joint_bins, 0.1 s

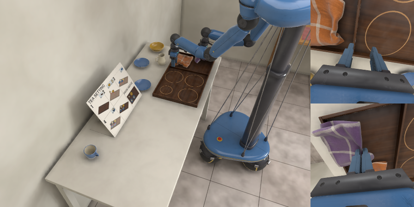R joints -29 12 90 0 -101 8, 463 -9 90, 2 0 -100, -35 94 -1, 7. L joints -2 25 68 0 -94 23, 588 194 80, 0 0 -100, -36 93 0, 44. Torso joints 767. Base. Camera -421 1498 1306, 48 -51 -72, -74 -67 -2

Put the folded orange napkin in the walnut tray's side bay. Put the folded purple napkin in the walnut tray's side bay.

123 128 121 128 134 133 14 128 128 128 128 128 128 119 128 128 128 128
